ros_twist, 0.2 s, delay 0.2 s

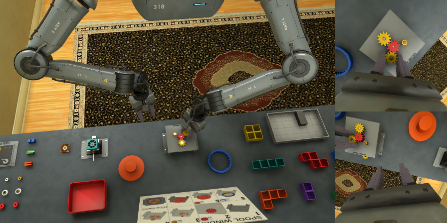R 275 -149 948, 28 11 -95, 38 -93 0, 44. L 339 25 869, 17 -28 -94, -86 -50 0, 32. Base. Camera 768 -125 1942, -45 6 -89, 10 99 1

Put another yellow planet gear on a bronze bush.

right_twist: {linear: {x: 0.000, y: 0.000, z: 0.000}, angular: {x: 0.00, y: 0.00, z: 0.00}}
right_gripper: {position: 0.044}
left_twist: {linear: {x: 0.000, y: 0.000, z: 0.000}, angular: {x: 0.00, y: 0.00, z: 0.00}}
left_gripper: {position: 0.047}
cmd_vel: {linear: {x: 0.000, y: 0.000}, angular: {z: 0.00}}
